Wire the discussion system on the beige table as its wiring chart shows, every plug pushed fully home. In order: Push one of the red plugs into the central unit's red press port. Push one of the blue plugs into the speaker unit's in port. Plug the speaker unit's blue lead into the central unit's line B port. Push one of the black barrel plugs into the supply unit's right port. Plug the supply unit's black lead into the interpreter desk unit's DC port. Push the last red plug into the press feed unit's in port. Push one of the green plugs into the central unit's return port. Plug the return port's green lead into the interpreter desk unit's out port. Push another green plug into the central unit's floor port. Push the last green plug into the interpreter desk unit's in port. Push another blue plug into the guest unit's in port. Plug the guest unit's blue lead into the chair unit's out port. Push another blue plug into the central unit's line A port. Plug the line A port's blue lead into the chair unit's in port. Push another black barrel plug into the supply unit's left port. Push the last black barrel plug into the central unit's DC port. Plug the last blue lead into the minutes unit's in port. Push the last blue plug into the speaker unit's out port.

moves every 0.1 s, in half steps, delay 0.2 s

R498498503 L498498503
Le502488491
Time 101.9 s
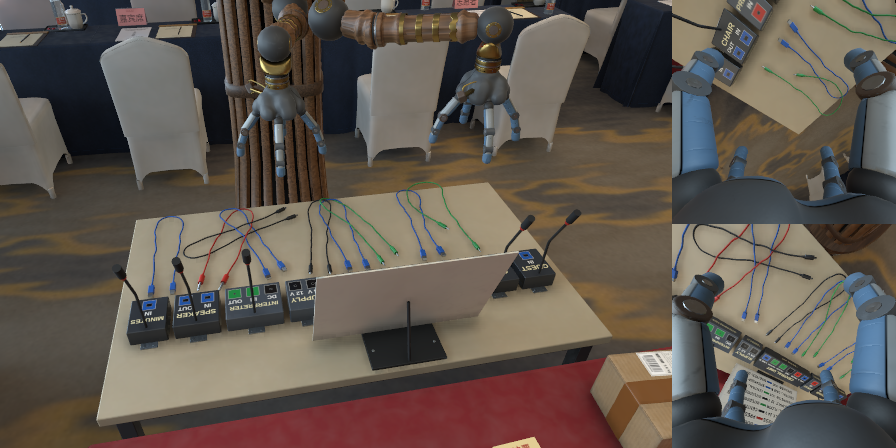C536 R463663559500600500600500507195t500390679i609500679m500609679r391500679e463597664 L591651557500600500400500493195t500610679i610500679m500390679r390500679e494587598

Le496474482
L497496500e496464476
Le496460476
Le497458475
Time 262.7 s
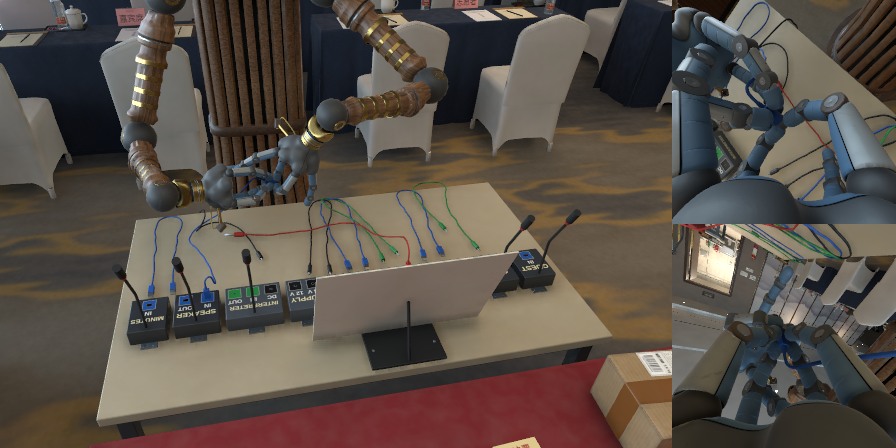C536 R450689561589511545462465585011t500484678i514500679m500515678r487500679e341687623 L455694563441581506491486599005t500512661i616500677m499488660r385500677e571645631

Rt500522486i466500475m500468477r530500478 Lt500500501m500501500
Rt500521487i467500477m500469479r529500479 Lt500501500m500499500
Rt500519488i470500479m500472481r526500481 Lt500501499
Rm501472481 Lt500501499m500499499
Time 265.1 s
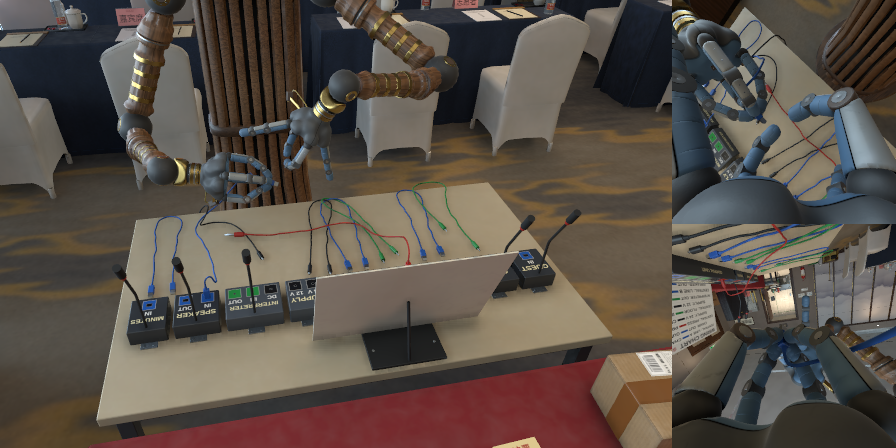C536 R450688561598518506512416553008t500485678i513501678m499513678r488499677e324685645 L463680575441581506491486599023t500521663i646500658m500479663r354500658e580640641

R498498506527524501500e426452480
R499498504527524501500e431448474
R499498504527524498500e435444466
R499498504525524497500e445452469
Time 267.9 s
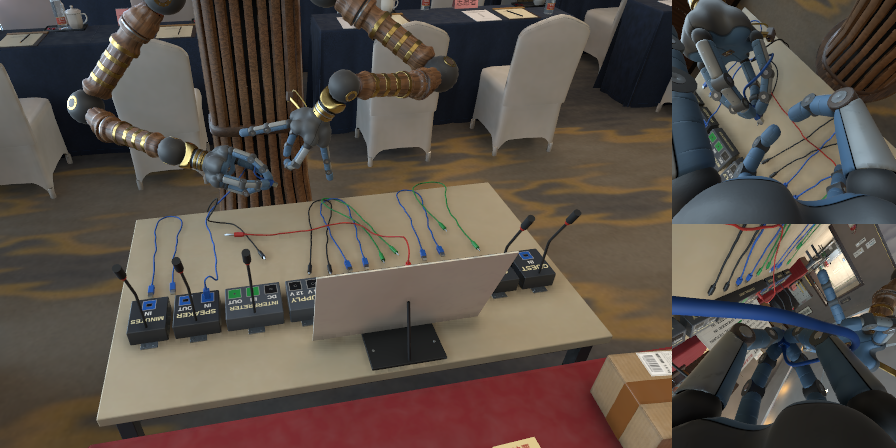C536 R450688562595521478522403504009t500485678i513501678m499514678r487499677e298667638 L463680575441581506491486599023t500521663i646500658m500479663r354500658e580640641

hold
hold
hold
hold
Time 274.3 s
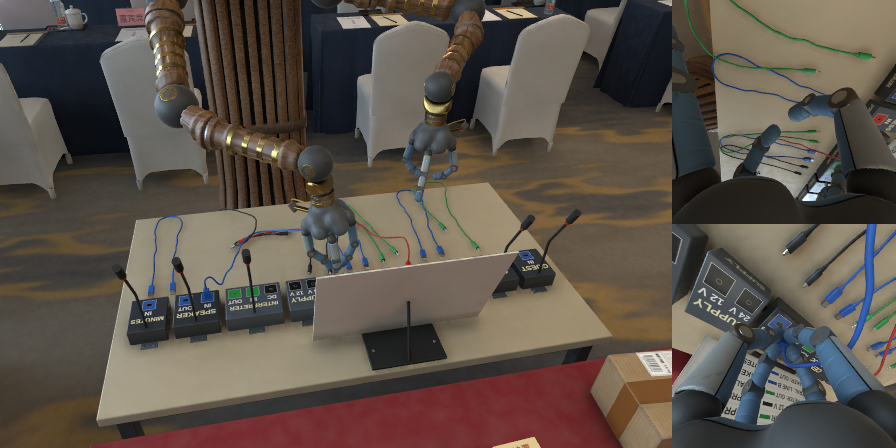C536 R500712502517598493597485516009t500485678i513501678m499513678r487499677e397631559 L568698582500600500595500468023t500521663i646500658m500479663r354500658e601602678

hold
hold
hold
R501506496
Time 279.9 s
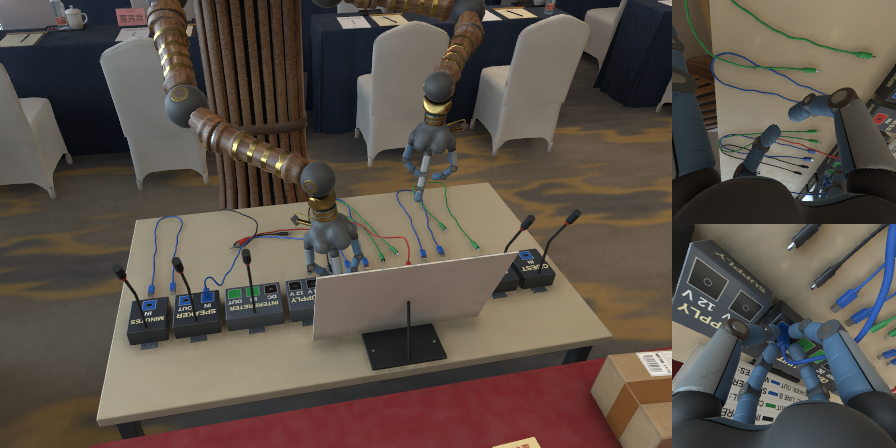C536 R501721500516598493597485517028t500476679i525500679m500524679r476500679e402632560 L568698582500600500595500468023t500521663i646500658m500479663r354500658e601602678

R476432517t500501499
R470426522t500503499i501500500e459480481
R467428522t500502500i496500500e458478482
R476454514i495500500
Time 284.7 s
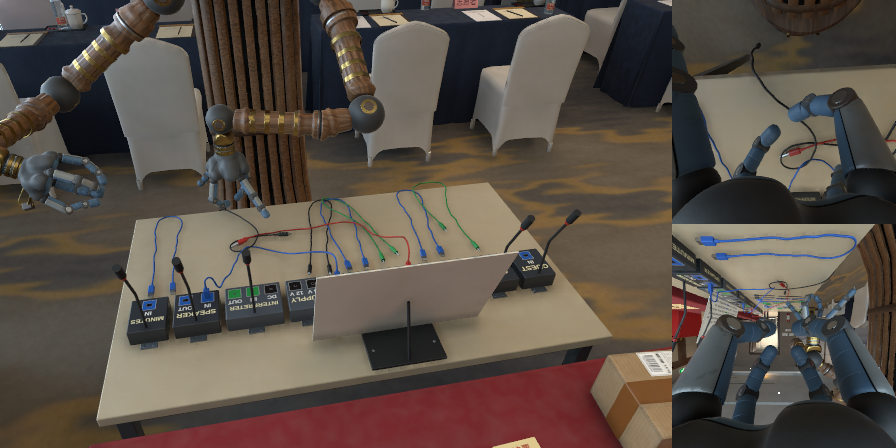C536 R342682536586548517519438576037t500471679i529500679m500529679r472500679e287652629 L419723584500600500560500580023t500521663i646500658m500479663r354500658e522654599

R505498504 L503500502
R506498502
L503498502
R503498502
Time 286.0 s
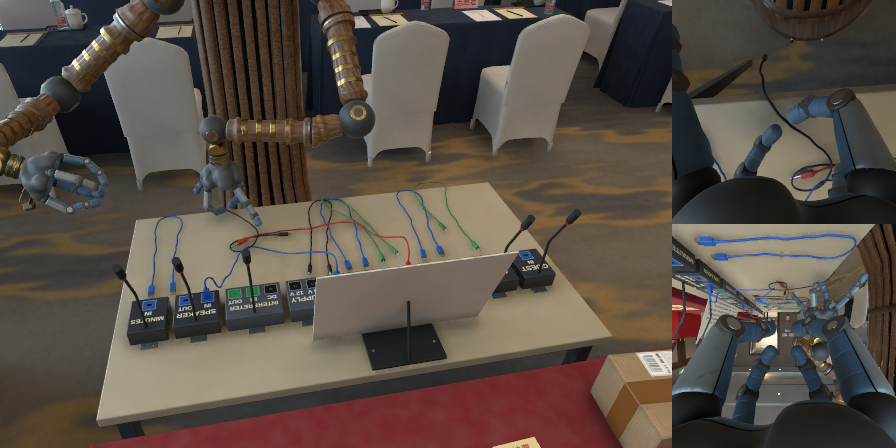C536 R342682536586548517520438576037t500471679i529500679m500529679r472500679e287652629 L411735589501600500562499578011t500516660i642500660m500486658r357500660e514660602

Lt500505505m500491507r493500494
Lt500506505m500490507r493500494
Lt500500502m500499503r497500498
Lt500496501m500503502
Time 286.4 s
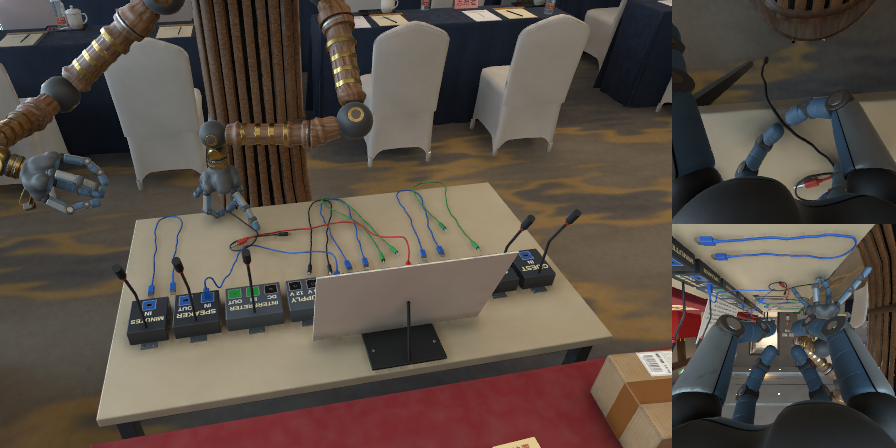C536 R342682536586548517519438576037t500471679i529500679m500529679r472500679e288652629 L411738590500600500563500578016t500518662i645500658m500483662r355500658e514661602

Lr501500501
Lt500495500m500505500
Lt500495500m500505500
Lt500495500m500505500
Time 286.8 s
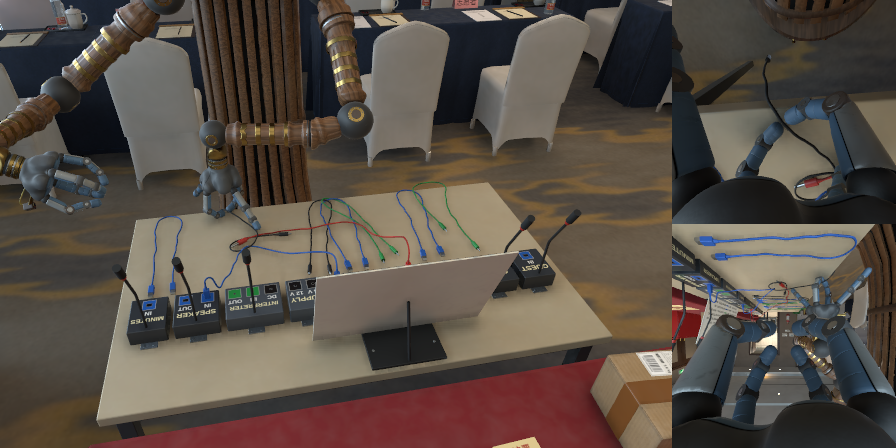C536 R342682536586548517519438576037t500471679i529500679m500529679r472500679e288652629 L411737590500600500563500578008t500514663i646500658m500486663r354500658e514661602

Lt500495500m500505500
Lt500495500m500505500
Lt500499499m500501499
Lt500494495i497500502m500509493r503500502
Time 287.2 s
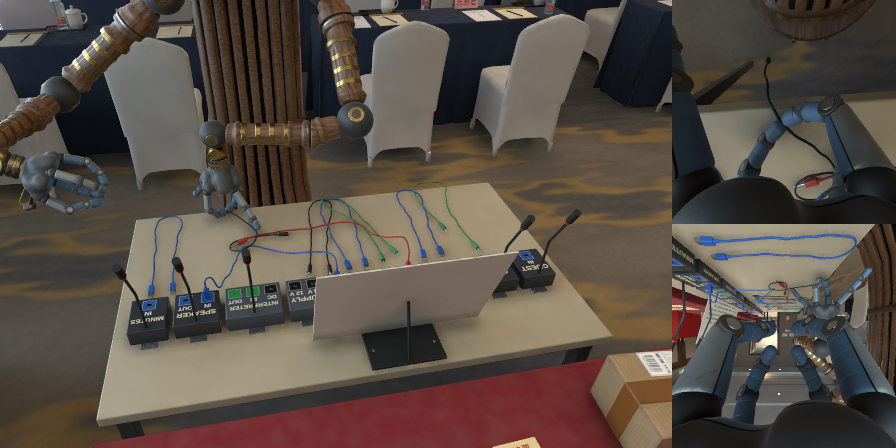C536 R342682536586548517519438576037t500471679i529500679m500529679r472500679e288652629 L411737590500600500563500578000t500509664i646500658m500490664r354500658e514661602

Lt500489491i493500506m500517487r507500506
Lt500486489i492500506m501522483r508500506
L502496501t500486489i492500506r508500506
L503480500i492500506r508500506e500488490
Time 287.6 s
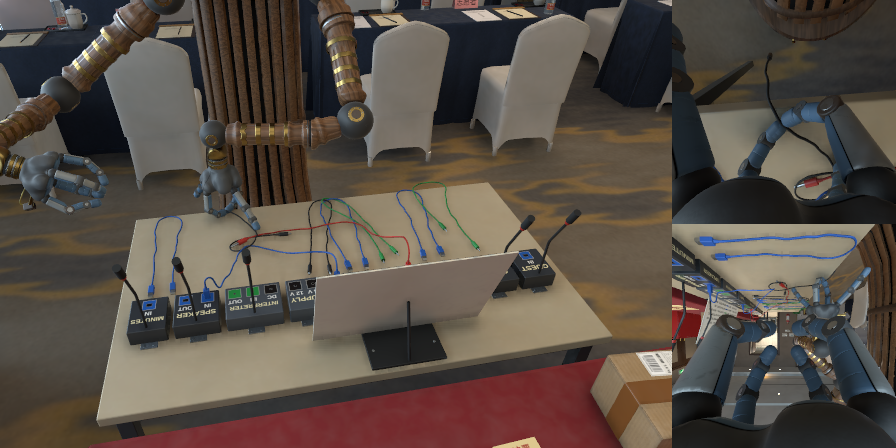C536 R342682536586548517519438576037t500471679i529500679m500529679r472500679e288652629 L411737590500600500563500578000t500509663i640500663m500490663r360500662e514661602

L505462497i492500505r508500505e502482484
L507446491500508500500i492500505r508500505e506476479
L510436485500514500500i492500505r508500505e508468473
L513430480500516500500i492500505r508500505e509460469
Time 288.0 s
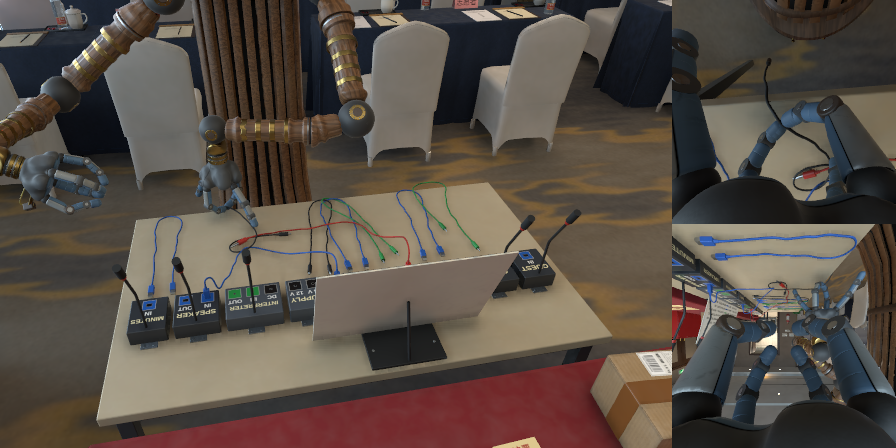C536 R342682536586548517519438576037t500471679i529500679m500529679r472500679e288652629 L411730588500600500564500577000t500509663i630500669m500491663r370500669e515658599

L516430477500518500500i491500505r508500505
L516438480501526498500i491500504r508500504
L515446481501532498500i493500503r508500504
L513452480500534500500
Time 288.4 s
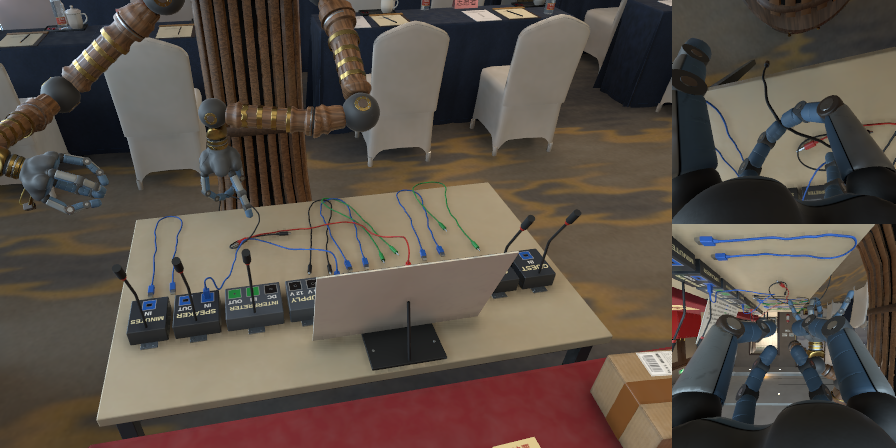C536 R342682536586548517519438576037t500471679i529500679m500529679r472500679e288652629 L414715583500600500576500565000t500509663i619500675m500491663r379500674e518649593

L515454478500536500500
L515456481500536500500
L516456482500536500500e511452476
L515456481500534500500
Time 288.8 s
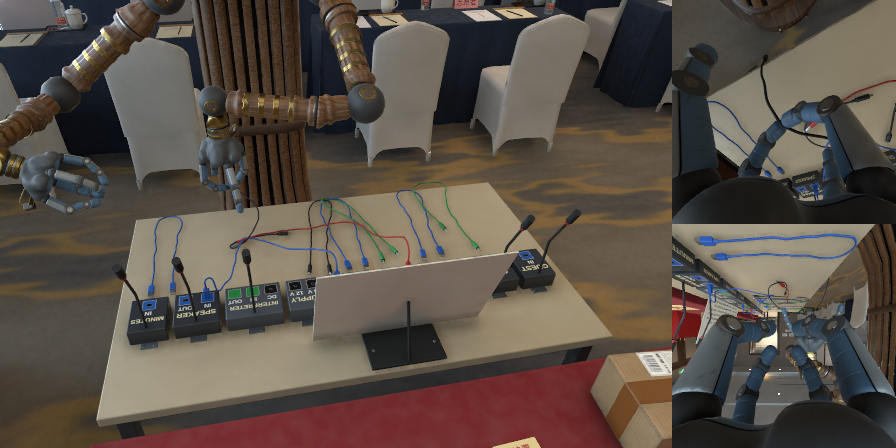C536 R342682536586548517519438576037t500471679i529500679m500529679r472500679e287652629 L417705578500600500591500542000t500509663i616500677m499491663r384500677e521640588

L515456481500534500500m501520483
L516458482501536498500
L518460484501536498500
L517466488500534500500
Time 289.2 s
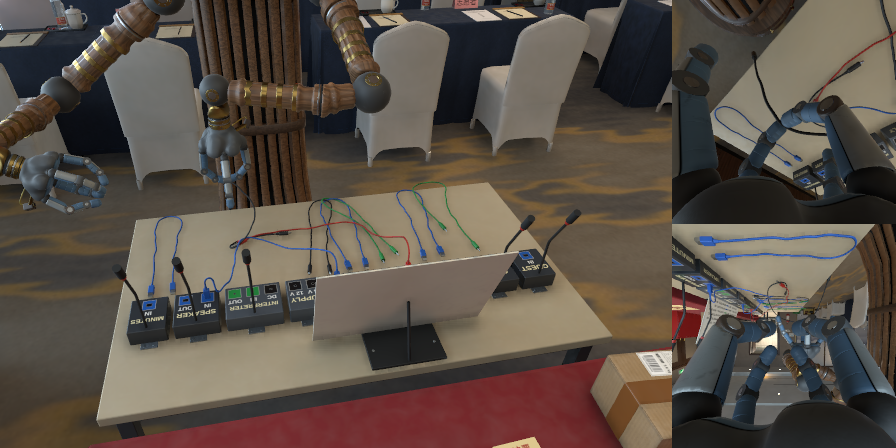C536 R342682536586548517519438576037t500471679i529500679m500529679r472500679e287652629 L420697574500600500598500519000t500508663i616500677m499491663r384500677e524632585

L516472492500534500500
L518478496500536500500e513468493
L518482499500536500500
L519486502500534500500
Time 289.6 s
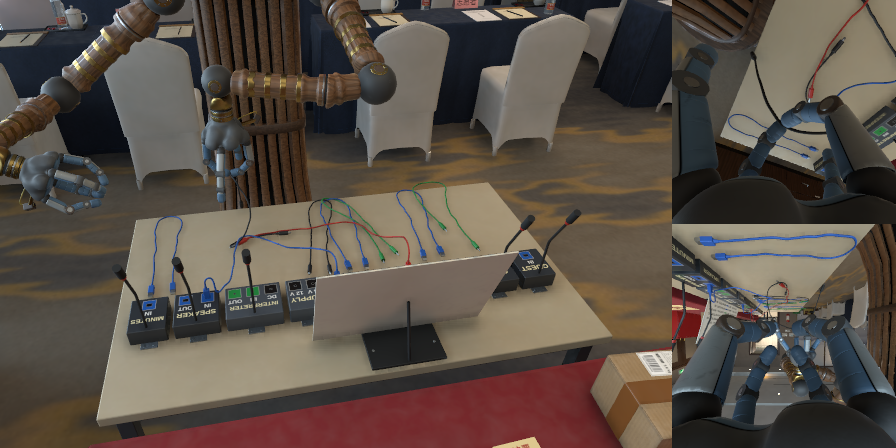C536 R342682536586548517519438576037t500471679i529500679m500529679r472500679e287652629 L423690572500600500600500491000t500508663i616500677m499491663r384500677e527625583

L519486502500534500500
L519484502500534500500
L518484504500536500500
L518486504500536500500
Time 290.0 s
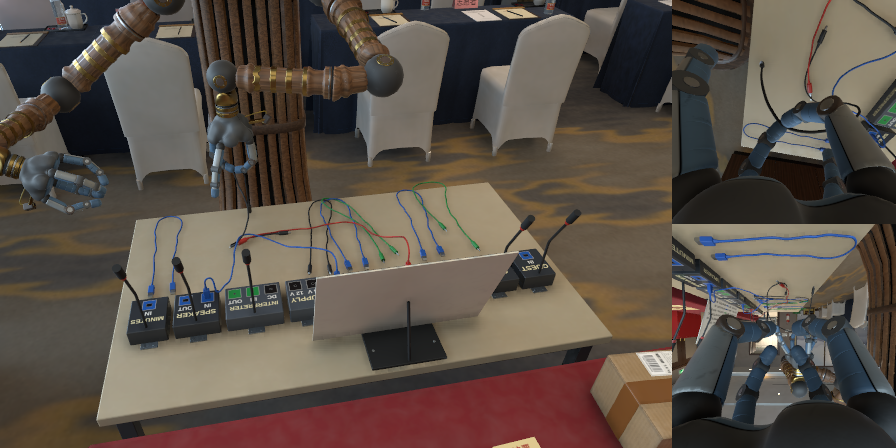C536 R342682536586548517519438576037t500471679i529500679m500529679r472500679e287652629 L427687571500600500594500465000t500508663i616500677m499491663r384500677e531619582

L519486502500534500500e514474498
L520486503500534500500
L519484502500536500500
L518486504500536500500
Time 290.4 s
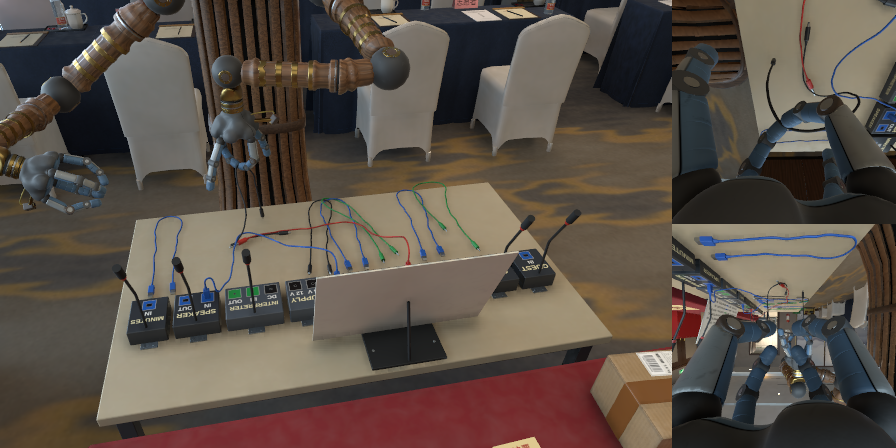C536 R342682536586548517519438576037t500471679i529500679m500529679r472500679e287652629 L432684571500600500578500438000t500508663i616500677m499491663r384500677e536613582

L515488504500534500500
L512492507500534500500
L508498509500536500500
L503506510500536500500
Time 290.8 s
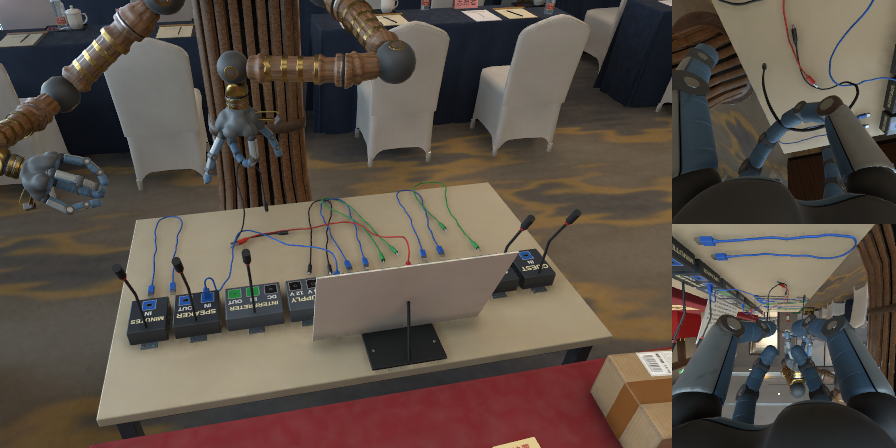C536 R342682536586548517519438576037t500471679i529500679m500529679r472500679e287652629 L434681572500600500561500421000t500508663i616500677m499491663r384500677e538610583

L497512510500534500500e492490494
L485522509500528500500e482498491
L473534505500520500500
L462546500500514500500
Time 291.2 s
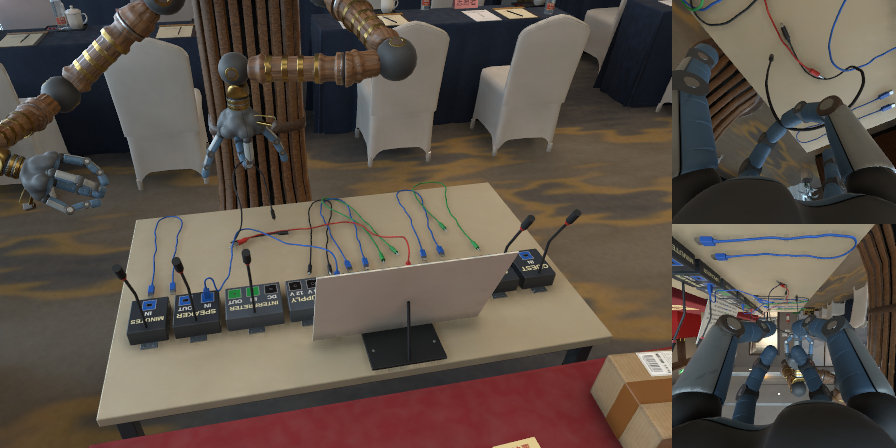C536 R342682536586548517520438576037t500471679i529500679m500529679r472500679e287652629 L434684573500600500537500407000t500508663i616500677m499491663r384500677e538608582

L452556496500510500500
L448560495499510502500
L449560493497508500500
L451560492497496500500
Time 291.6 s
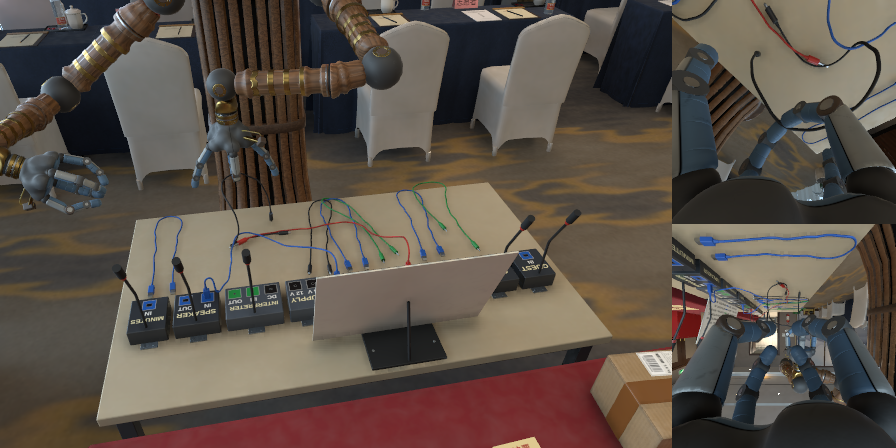C536 R342682536586548517520438576037t500471679i529500679m500529679r472500679e287652629 L423697572500600501526501403000t500508663i616500677m499491663r384500677e526615579

L450560486499484502500
L451562484499480502500e446536498
L452560483499480502500
L456556481499478502500
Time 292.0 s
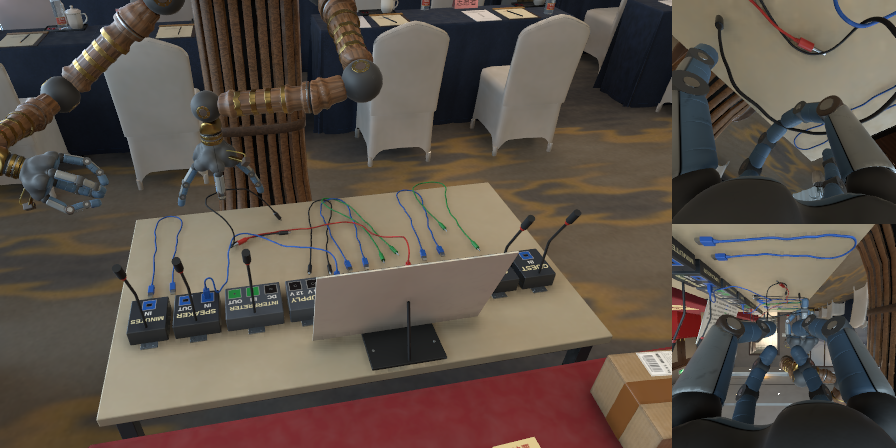C536 R342682536586548517520438576037t500471679i529500679m500529679r472500679e287652629 L412711569501600501533501406000t500508663i616500677m499491663r384500677e514623578

L460552476496476502500
L468546472496472502500
L474540472499466502500
L479536468499462502500
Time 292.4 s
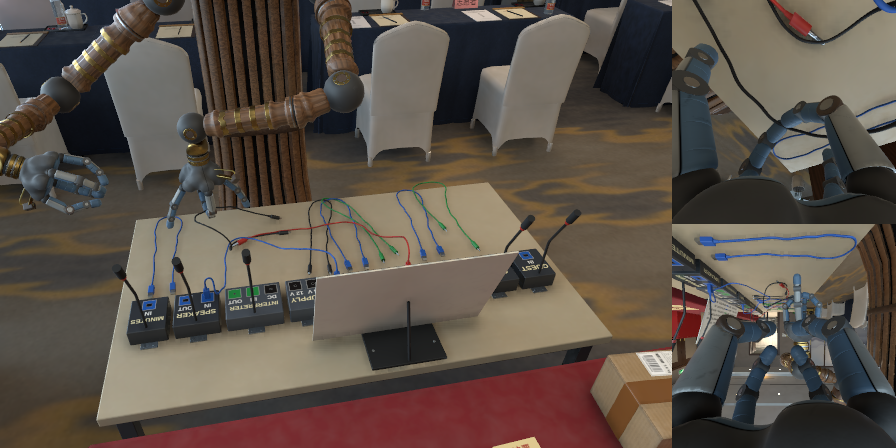C536 R342682536586548517520438576037t500471679i529500679m500529679r472500679e287652629 L403722565501600501547500412000t500508663i616500677m499491663r384500677e505629579

L480534467497462500500e467518507
L480534467497464500500
L482530468499466502500m501520484
L492518481498480503500t500492492i508500497m501514488r492500496
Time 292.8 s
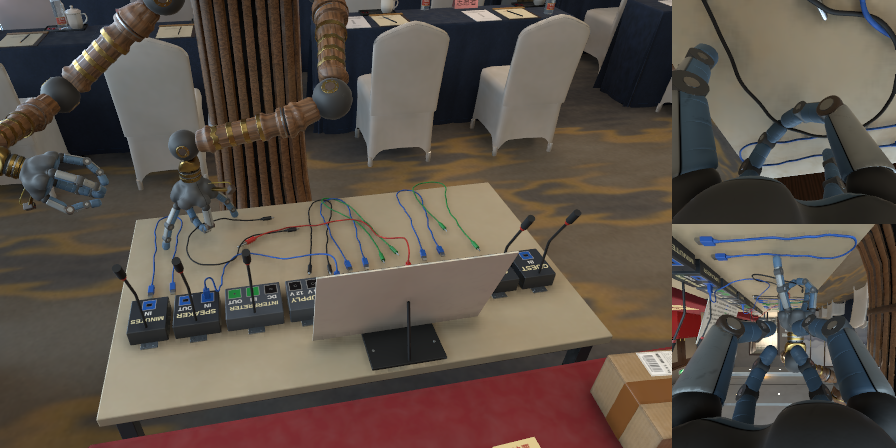C536 R342682536586548517520438576037t500471679i529500679m500529679r472500679e287652629 L398731556501600501572500431000t500508663i616500677m499491663r384500677e495636581

Lt500501497i517500491m501502496r483500491
L502498501t500507500i522500487m501494500r473500483
Lt500508501i516500489m502492501r478500484
Lt500507502i514500489m502492502
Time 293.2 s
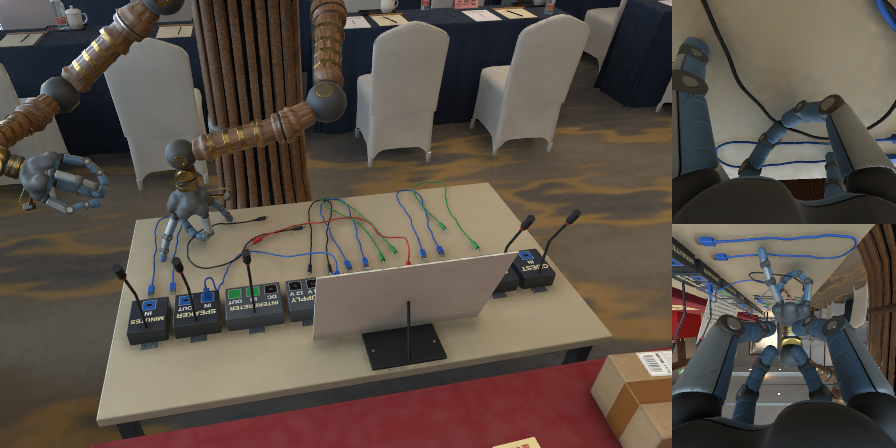C536 R343682536586548517520438576037t500471679i529500679m500529679r472500679e287652629 L396734553500600500578500437001t500511661i632500669m499490661r367500668e494638582

Lt500502501m500496501
Li506500495m500499500r497500497
L503492502t500503500m500497500r497500497
L505464504t500505499m500495500r497500497
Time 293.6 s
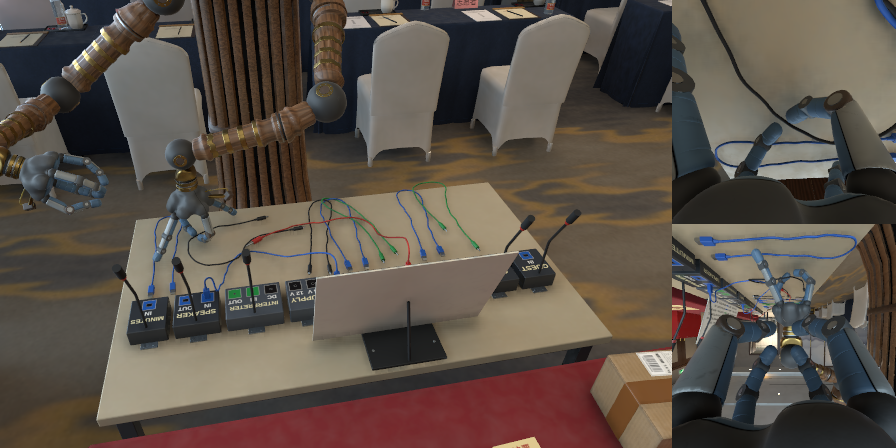C536 R342682536586548517519438576037t500471679i529500679m500529679r472500679e287652629 L396734553500600500578500437014t500517663i644500659m500483663r359500662e494638582

L508436506500496500500r494500495
L513440510500484500500t500502500r493500494
L520460510501472498500r492500493e518490496
L523480513501466498500r497500497e517498501
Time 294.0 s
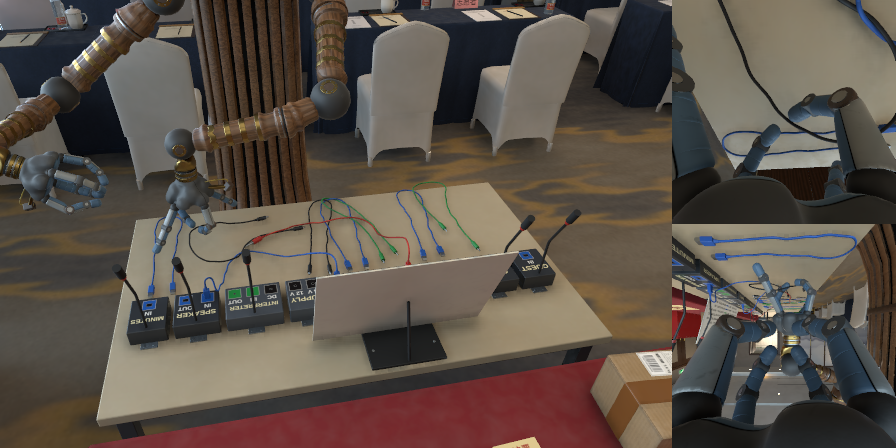C536 R342682536586548517519438576037t500471679i529500679m500529679r472500679e287652629 L397725554499600500580500440023t500522662i646500657m500479663r359500662e496635581

L524490514500464500500
L526494515500464500500
L528494517500466500500
L525494517500466500500
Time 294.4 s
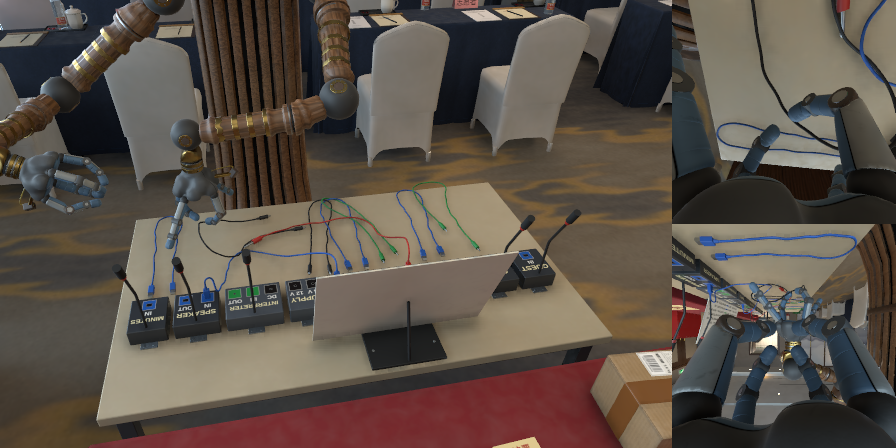C536 R342682536586548517519438576037t500471679i529500679m500529679r472500679e287652629 L402721557500600499593500463024t500522663i646500657m500478663r354500658e502635582

L524494514501466498500
L515496510501480498500
L506498505
hold
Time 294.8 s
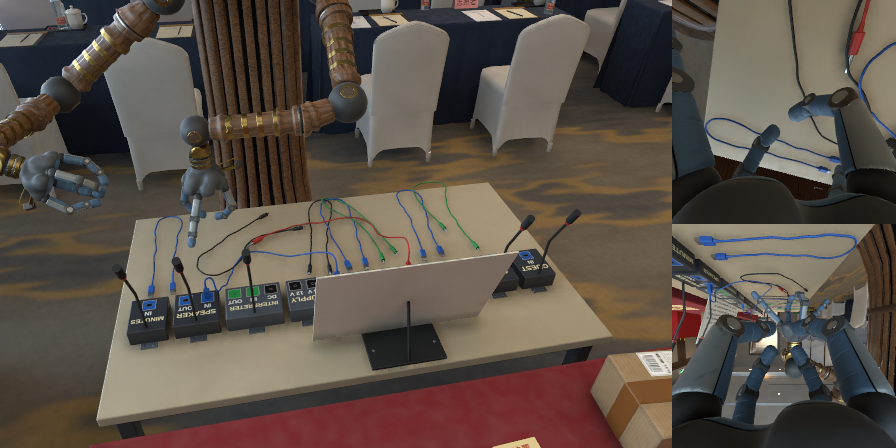C536 R342682536586548517519438576037t500471679i529500679m500529679r472500679e287652629 L408720560500600500599500488024t500522663i646500657m500478663r354500657e509640585

hold
hold
hold
hold
L514496508500484500500e510502503
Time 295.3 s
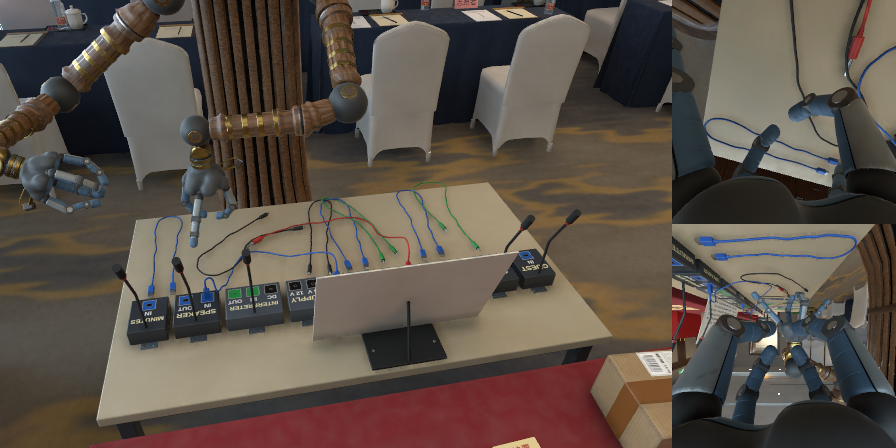C536 R342682536586548517519438576037t500471679i529500679m500529679r472500679e287652629 L408720560500600500599500488024t500522663i646500657m500478663r354500657e508640585

L524494514499468502500e523510510
L528494517499464502500
L528494517502466501500
L526494515501466498500
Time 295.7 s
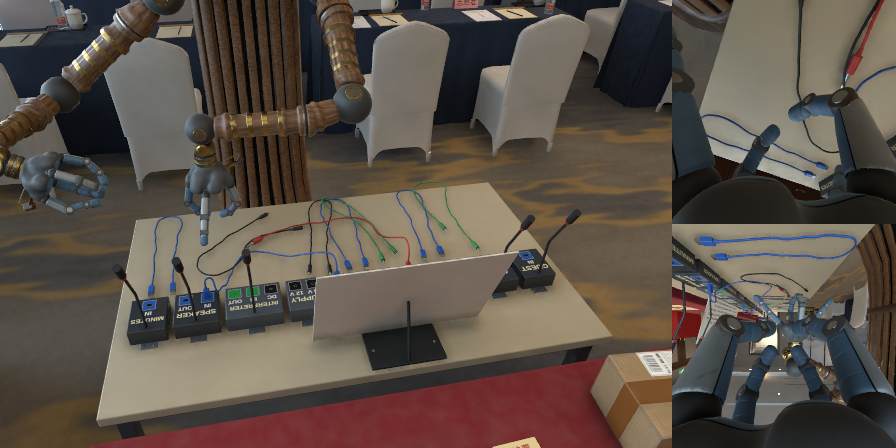C536 R342682536586548517519438576037t500471679i529500679m500529679r472500679e287652629 L412719562500600499600500507024t500522663i646500657m500478663r354500657e513642587

L526494515501464498500
L526494515500464500500
L526494515500466500500
L528494517500466500500e519514518
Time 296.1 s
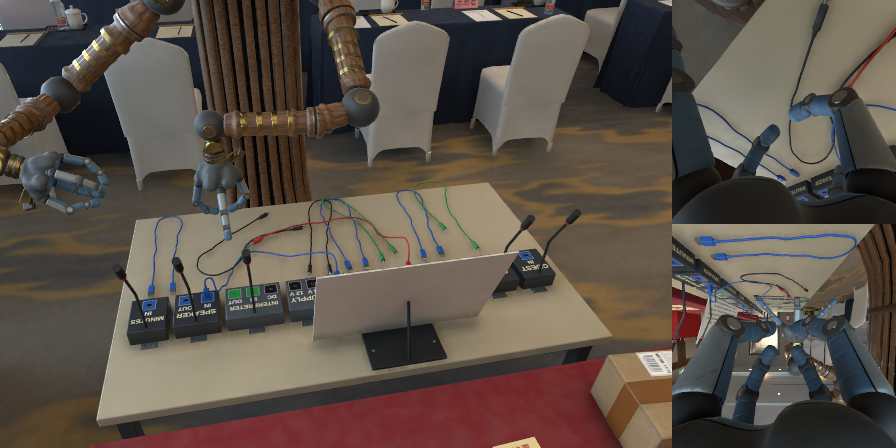C536 R342682536586548517519438576037t500471679i529500679m500529679r472500679e287652629 L417718564500600500595500531024t500522663i646500657m500478663r354500657e517645590

L526494518500464500500
L526494515500464500500
L526494515501466498500
L526494515501466498500
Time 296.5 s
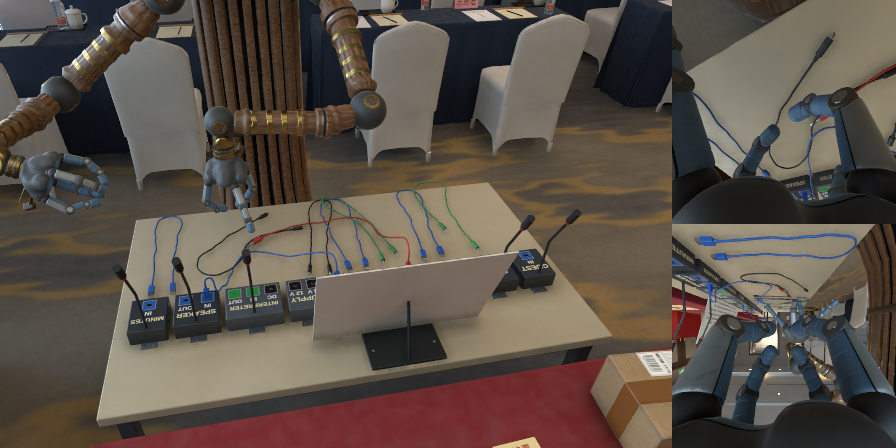C536 R342682536586548517519438576037t500471679i529500679m500529679r472500679e288652629 L423717568499600500581501559024t500522663i646500657m500478663r354500657e524651597

L526494515500464500500
L528494517500464500500e515518522
L528494517500466500500
L526494515500466500500
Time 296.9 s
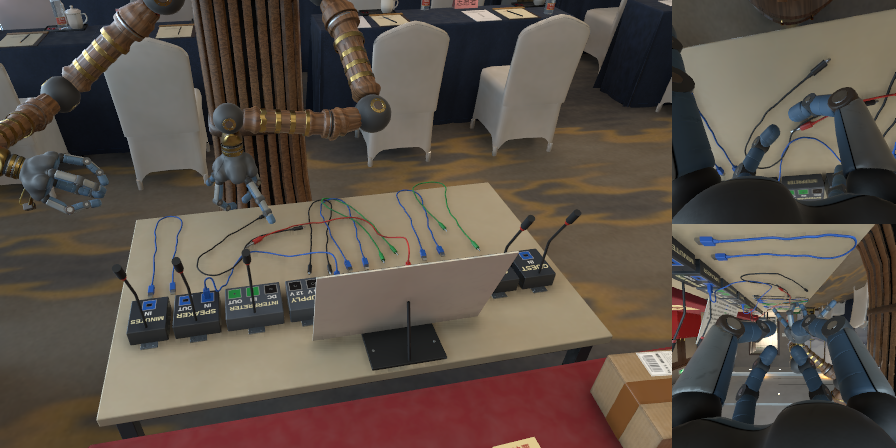C536 R342682536586548517519438576037t500471679i529500679m500529679r472500679e288652629 L429715571500600500562500579024t500522663i646500657m500478663r354500657e528656603

L525494517501466498500e517502511
L526494515501466498500e524486499
L526494515500466500500e522494507
L528494517500464500500e523496510
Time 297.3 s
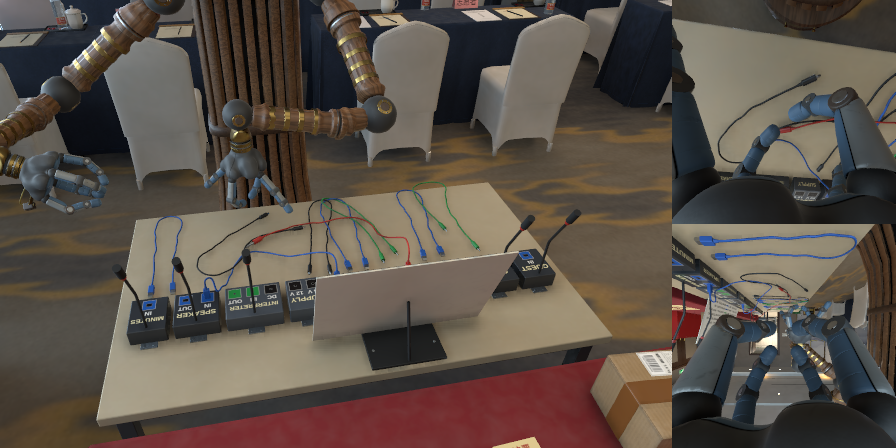C536 R342682536586548517519438576037t500471679i529500679m500529679r472500679e287652629 L434714574500600500539500592024t500522663i646500657m500478663r354500657e533657606

L528492517500464500500e524486501
L526494515501466498500e527478495
L526494515501466498500e527480498
L527494514500464500500e524492509
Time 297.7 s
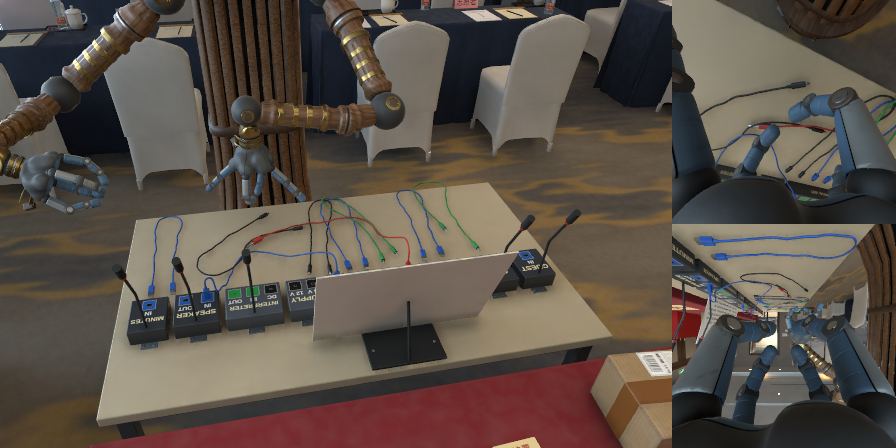C536 R342682536586548517519438576037t500471679i529500679m500529679r472500679e288652629 L440713577500600500512500599024t500522663i646500657m500478663r354500657e539655608

L526494515502468501500e521496512
L517496511502482501500e513492503
L506498505500494500500e502496497
hold
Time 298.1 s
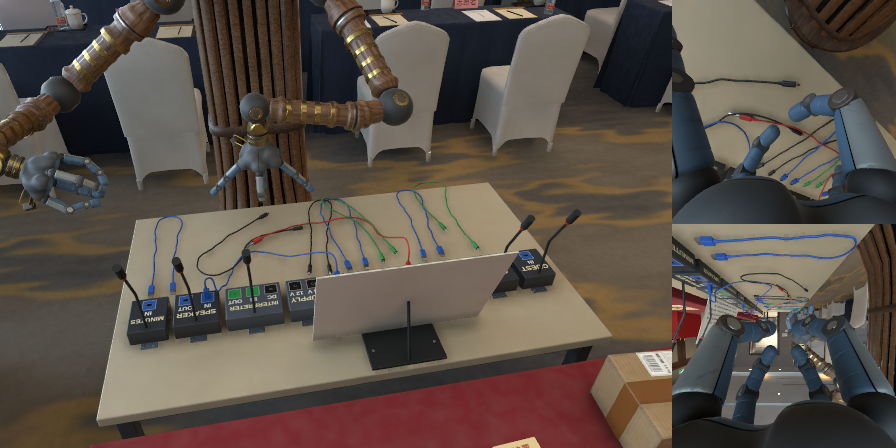C536 R343682536586548517519438576037t500471679i529500679m500529679r472500679e288652629 L445712580499600500489500599024t500522663i646500657m500478663r354500657e544653610

hold
L499500507500486500500
L500504513500470500500e498504503
L500504513500466500500e502492494
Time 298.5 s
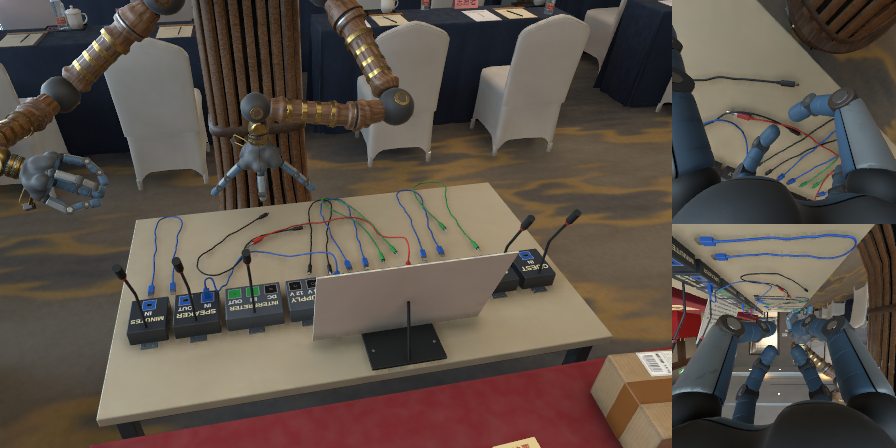C536 R342682536586548517519438576037t500471679i529500679m500529679r472500679e287652629 L444712580500600500484500599024t500522663i646500657m500478663r354500657e544654611

L500504513500466500500e497502500
L500504513500464500500e494516511
L499504514500464500500e496508505
L497504513500466500500e501494496
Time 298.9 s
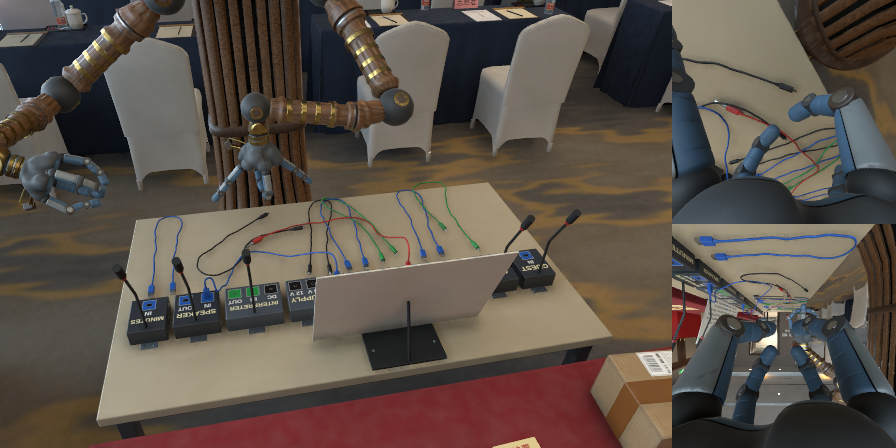C536 R342682536586548517519438576037t500471679i529500679m500529679r472500679e287652629 L444713582500600500461500592024t500522663i646500657m500478663r354500657e544654611

L499506512500466500500e498502503
L500516513500468500500e494522518
L501528511500470500500e493530525
L502544507500482500500e495524522
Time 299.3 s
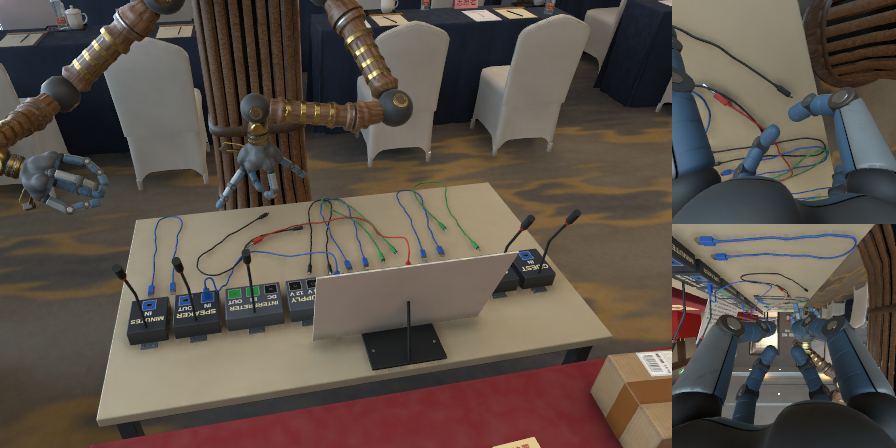C536 R342682536586548517519438576037t500471679i529500679m500529679r472500679e288652629 L444716585500600500436500576024t500522663i646500657m500478663r354500657e543657614

L501562506e498518519
L500570503e496516518
L500568503499500502500e495516516
L502556501e497514513
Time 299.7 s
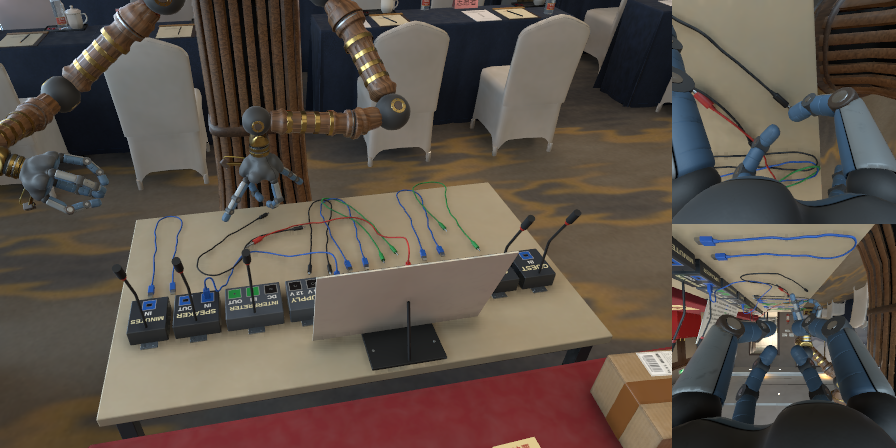C536 R342682536586548517520438576037t500471679i529500679m500529679r472500679e287652629 L444727586500600501429500571024t500522663i646500657m500478663r354500657e542661617

L502542501e497510508
L502522504e496504505
hold
Lt500496501m500503501
